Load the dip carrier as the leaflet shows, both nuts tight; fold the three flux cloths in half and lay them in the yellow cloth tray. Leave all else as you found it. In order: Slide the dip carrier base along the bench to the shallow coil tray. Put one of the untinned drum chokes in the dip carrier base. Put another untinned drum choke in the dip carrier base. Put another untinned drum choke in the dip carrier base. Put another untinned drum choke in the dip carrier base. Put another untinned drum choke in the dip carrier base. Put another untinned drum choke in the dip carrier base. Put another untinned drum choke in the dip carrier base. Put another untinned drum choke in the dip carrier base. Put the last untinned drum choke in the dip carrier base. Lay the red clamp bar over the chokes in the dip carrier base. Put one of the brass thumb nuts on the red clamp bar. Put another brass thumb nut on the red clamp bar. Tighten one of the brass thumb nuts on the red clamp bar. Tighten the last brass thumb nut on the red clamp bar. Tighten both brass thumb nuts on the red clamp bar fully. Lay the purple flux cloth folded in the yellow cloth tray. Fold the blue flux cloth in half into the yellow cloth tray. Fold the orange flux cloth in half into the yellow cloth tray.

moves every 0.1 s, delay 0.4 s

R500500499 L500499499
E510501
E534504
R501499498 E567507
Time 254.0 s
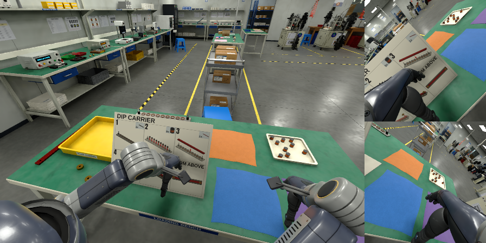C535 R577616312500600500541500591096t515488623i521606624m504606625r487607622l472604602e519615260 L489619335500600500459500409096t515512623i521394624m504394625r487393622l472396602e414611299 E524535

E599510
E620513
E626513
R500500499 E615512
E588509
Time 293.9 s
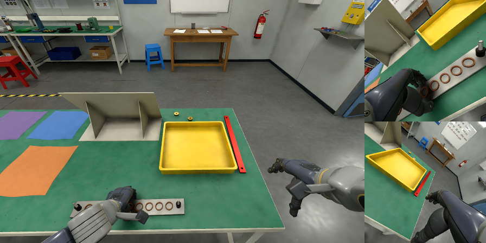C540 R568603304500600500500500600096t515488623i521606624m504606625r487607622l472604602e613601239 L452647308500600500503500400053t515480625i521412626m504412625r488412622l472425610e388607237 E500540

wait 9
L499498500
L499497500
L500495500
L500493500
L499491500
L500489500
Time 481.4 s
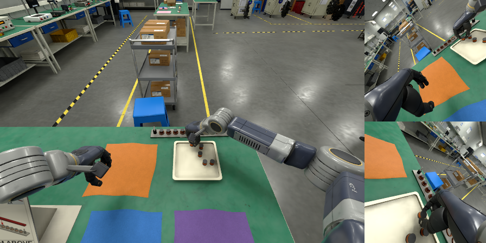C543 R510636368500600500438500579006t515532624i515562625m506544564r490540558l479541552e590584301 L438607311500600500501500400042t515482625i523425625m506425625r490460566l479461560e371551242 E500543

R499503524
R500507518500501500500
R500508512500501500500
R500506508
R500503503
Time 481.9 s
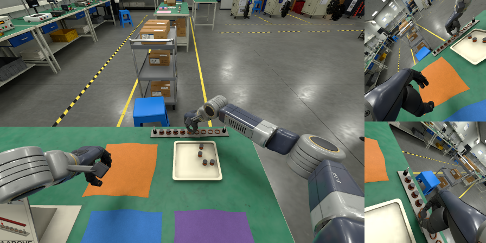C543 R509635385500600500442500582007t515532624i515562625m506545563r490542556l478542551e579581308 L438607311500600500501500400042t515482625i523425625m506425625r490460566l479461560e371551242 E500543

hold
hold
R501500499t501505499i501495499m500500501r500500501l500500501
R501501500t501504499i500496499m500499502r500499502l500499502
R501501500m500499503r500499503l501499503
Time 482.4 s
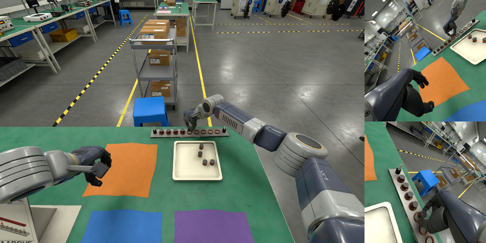C543 R509639392500600500443500582007t515532624i515562625m506545563r490543556l478542551e573582310 L438607311500600500501500400042t515482625i523425625m506425625r490460566l479461560e371551242 E500543

R501502499i501495499m500499503
R501503499
R501503499
R500503499
R500504499m500500501r500499501l500499501
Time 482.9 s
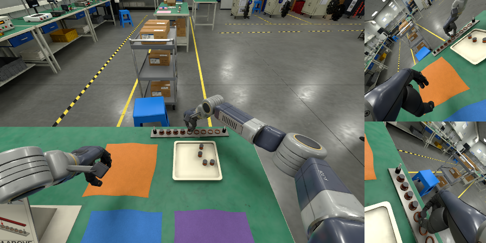C543 R509639392500600500443500582007t515531624i515562625m506544565r490542559l479541553e573582310 L438607311500600500501500400042t515482625i523425625m506425625r490460566l479461560e371551242 E500543

R501503499
R501503499
R501503499t501506499
R500503499t501508498i501495499r500501499l500501499
Ri501494499m500500499
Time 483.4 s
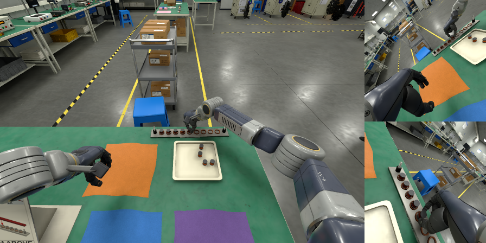C543 R509641392500600500443500582007t515531625i516562625m506544567r490541560l479540554e572583310 L438607311500600500501500400042t515482625i523425625m506425625r490460566l479461560e371551242 E500543

Rt501510497i501494498m500501498r500501498l500501498
Ri500493498r499501498
Rm500501497r499501498l500501498
Rr500501498
R501501498
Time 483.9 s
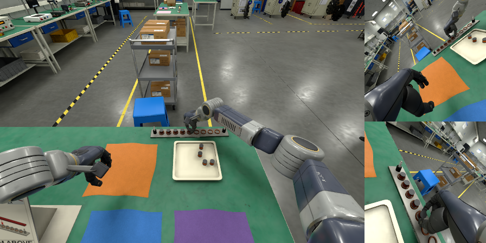C543 R509642392499600500443500582007t515531625i516561626m506544567r490542559l478541554e572584310 L438607311500600500501500400042t515482625i523425625m506425625r490460566l479461560e371551242 E500543

hold
R500501498
hold
R500501498
hold
R501501498t501508498i501494498
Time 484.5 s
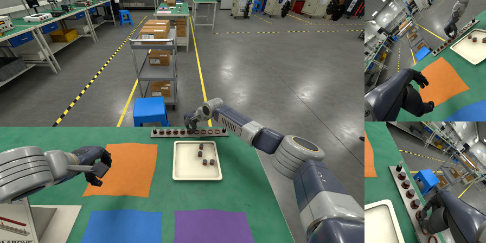C543 R509642392499600500443500582007t515531624i515560625m507545564r490543557l478542552e572584309 L438607311500600500501500400042t515482625i523425625m506425625r490460566l479461560e371551242 E500543

Rt501509498i501493498
Rt501510498
hold
Rt501509498m500500499
hold
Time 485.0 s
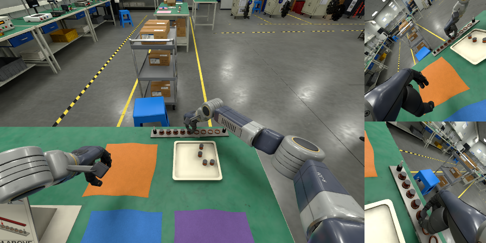C543 R509643392500600500443500582007t515531624i515561625m507545563r490543557l478542551e572584309 L438607311500600500501500400042t515482625i523425625m506425625r490460566l479461560e371551242 E500543

Rt501506498i501494498
Rt500502499i500498499m500500501
Rt500499500i500501500m500500501
Rt500498500i500502500
R501501499t500497500i500503500
Rt500496500i499504500
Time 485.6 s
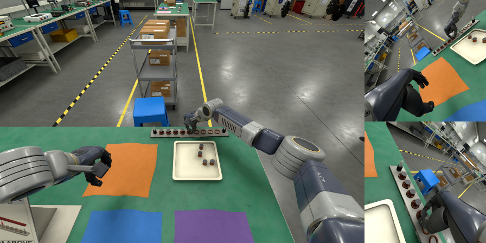C543 R509643392499600500443500582007t515532624i515562625m507545563r490543557l478542551e573584309 L438607311500600500501500400042t515482625i523425625m506425625r490460566l479461560e371551242 E500543

Rt500495500i499506500m500501503r500500503l501498503
Rm500499507r500498506l500499503
Rt500499500i500502500m500499504r500499504l500498505
Ri500499500m500497505r500497504l500500503
Rm500499504r500498504l500500503
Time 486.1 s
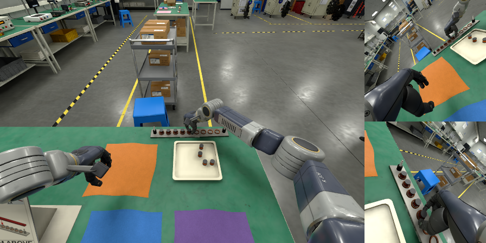C543 R509643391500600500443500582013t515528624i515566625m507545564r490543557l478542552e572584309 L438607311500600500501500400042t515482625i523425625m506425625r490460566l479461560e371551242 E500543

Rm500499504l501500502
R500498499
R500494499m499501502r500501501
R501490498l500500501
R502486496e506492501
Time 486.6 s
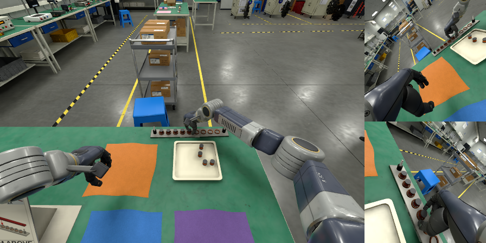C543 R509643391500600500443500582015t515526624i515568625m507542572r490540564l478540557e572584309 L438607311500600500501500400042t515482625i523425625m506425625r490460566l479461560e371551242 E500543

R503484492e510491500
R506487482500499500500l500499501
R509490474
R510495470500498500500
R510500468500497500500
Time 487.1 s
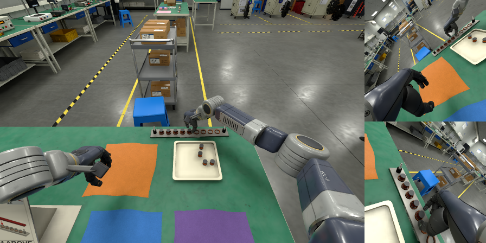C543 R509638390500600500443500582015t515526624i515568625m506543574r490540566l478540559e574582309 L438606311500600500500500400042t515482625i523425625m506425625r490460566l479461560e371551242 E500543

R510502468500496500500e523504485
R510501469499496500500e522502485
R510500469499497500500e520503484
R510502469499497500500e519505483
R509504473
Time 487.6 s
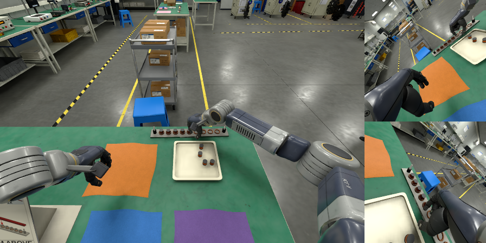C543 R514636376500600501440499580015t515526624i515568625m506543574r490540566l478539560e587583303 L438606311500600500501500400042t515482625i523425625m506425625r490460566l479461560e371551242 E500543

R507506479500499499500
R505505485
R503504489
R501502494
R501500498
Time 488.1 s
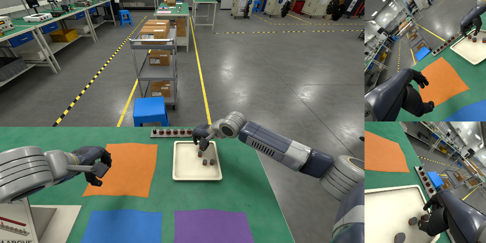C543 R519637361500600500436500577015t515526624i515568625m506543574r490540566l478539560e598585294 L438606311500600500500500400042t515482625i523425625m506425625r490460566l479461560e371551242 E500543

hold
hold
R500502499500500501500
R500504498
R501505498
R501505498
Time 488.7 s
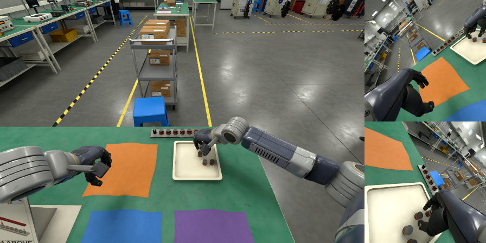C543 R520639357501600500436500577015t515526624i515568625m506543574r490540566l478539560e600587291 L438606311500600500501500400042t515482625i523425625m506425625r490460566l479461560e371551242 E500543

R500506498
R500506498
R500505499
R500504500
R500503499
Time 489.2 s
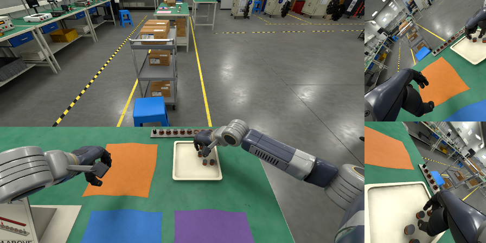C543 R520642356500600500436500577015t515526624i515568625m506543574r490540566l478539560e600589290 L438606311500600500501500400042t515482625i523425625m506425625r490460566l479461560e371551242 E500543

hold
hold
hold
Rt500505500i500495500
R500498499
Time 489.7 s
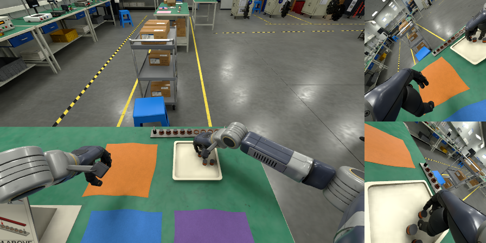C543 R520644356500600500436500577015t515526624i515568625m506543574r490540566l478539560e600590290 L438606311500600500501500400042t515482625i523425625m506425625r490460566l479461560e371551242 E500543

Ri500495500
Rt500504500i501494500
Rt500504500i501494500
Rt500501499i500498499
Rt501505498i501494497m500500499r500500499l501500499
Rt501508497i501492497m500500497r500500497l501500497
Rt501509498
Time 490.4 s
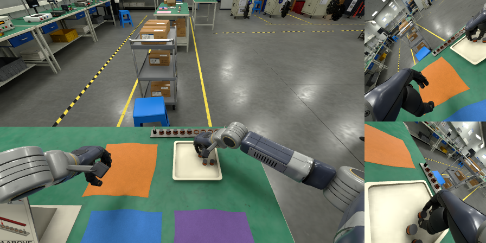C543 R520644356500600500436500577008t515530624i515563626m506543574r490540566l478539560e600590290 L438606311500600500501500400042t515482625i523425625m506425625r490460566l479461560e371551242 E500543

Rm500500497r500500497l501500497
Rm500500497r500500497l501501497
Rm500500497
Rm500500497r500500497l500500498
R501495499m500500497l500500498
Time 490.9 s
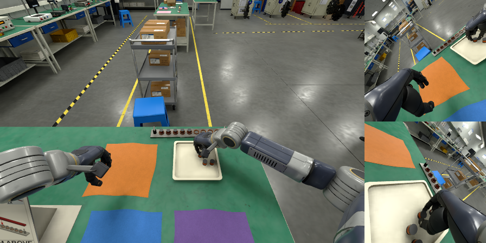C543 R520644356500600500436500577007t515531624i516561625m506544572r490540563l479539557e600590290 L438606311500600500501500400042t515482625i523425625m506425625r490460566l479461560e371551242 E500543

R501490499m500500497r499500497l500500498e501492504
R500484500
R500481503m500500497r500501498l500501499
R499483514
R499488525
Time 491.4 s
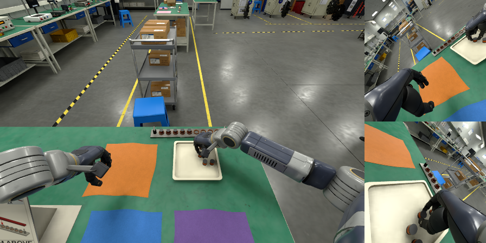C543 R520643356500600500436500577006t515531624i515561625m506544568r491540559l479539554e600590290 L438606311500600500501500400042t515482625i523425625m506425625r490460566l479461560e371551242 E500543

R498494530500501500500m500501498r499501499l500501499
R498498531500502500500e483493517
R498499531500503500500e482493517
R499499532500504500500r500502499e481494516
R499499531501504500500
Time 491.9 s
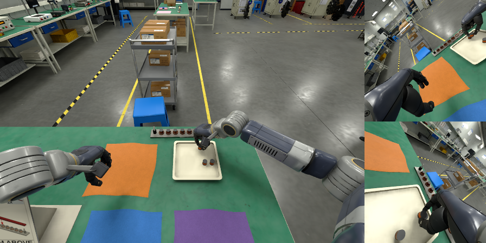C543 R519635363500600500436500577006t515531624i515561625m506544564r491541557l479540552e598585294 L438606311500600500501500400042t515482625i523425625m506425625r490460566l479461560e371551242 E500543

R499500530501503500500
R499501526501502500500
R499502521501502500500
R500502516
R500503510
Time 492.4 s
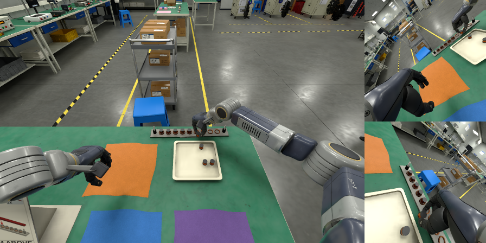C543 R518635380500600499441500581007t515531624i515561625m506545562r490543556l478541551e588581303 L438606311500600500501500400042t515482625i523425625m506425625r490460566l479461560e371551242 E500543

R500504504500500500500
R500506501
R501507499
R501506499
R501503499
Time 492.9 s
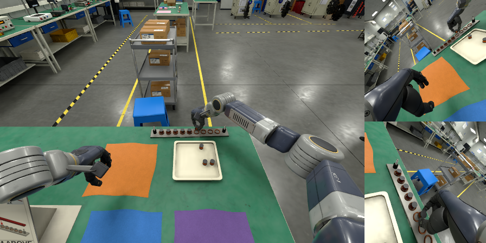C543 R518636391500600500443500582007t515531624i515561625m506545562r490543556l478541551e579581308 L438606311500600500501500400042t515482625i523425625m506425625r490460566l479461560e371551242 E500543

hold
hold
hold
R501500498
R501501498
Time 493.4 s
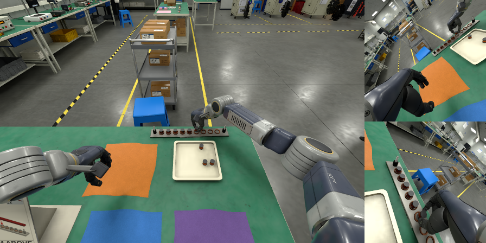C543 R518639392500600500443500582007t515531624i515561625m506545562r490543556l478541551e578583308 L438606311500600500501500400042t515482625i523425625m506425625r490460566l479461560e371551242 E500543

R501502499
R501502499
R500502499
R500503499
R500503499
R501502499e499498501
